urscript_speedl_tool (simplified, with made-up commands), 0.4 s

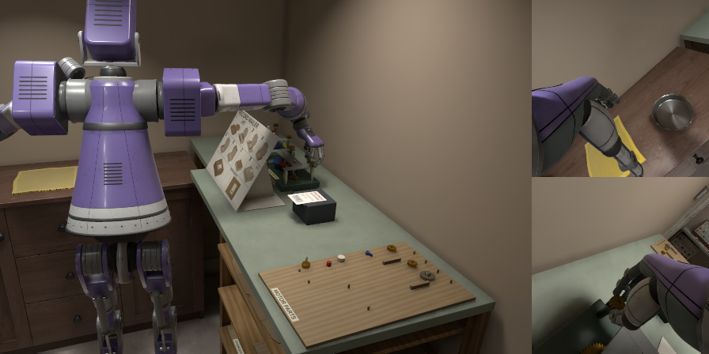R 211 616 1611, 0 100 0, 71 0 -70, 22, tips 15 29 123, 24 66 125, 6 66 125, -10 42 58. L -672 480 1653, 0 100 0, 18 0 -98, 96, tips 15 12 123, 21 -106 124, 4 -106 125, -13 -107 122. Base. Camera 725, 2 39 92, 100 -4 0

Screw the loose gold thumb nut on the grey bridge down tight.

right: speedl(in_tool([0.001, 0.003, -0.001, -0.01, 0.00, -1.91]), a=5)
right: rq_move(197)
right: set_thumb([0.000, -0.003, 0.001])
right: set_index([0.000, 0.000, 0.000])
right: set_middle([0.000, 0.000, 0.000])
right: set_ring([0.000, 0.000, 0.000])
left: speedl(in_tool([0.000, 0.000, 0.000, 0.00, 0.00, 0.00]), a=5)
left: rq_move(0)
left: set_thumb([0.000, 0.000, 0.000])
left: set_index([0.000, 0.000, 0.000])
left: set_middle([0.000, 0.000, 0.000])
left: set_ring([0.000, 0.000, 0.000])
set_base([0.000, 0.000, 0.000])
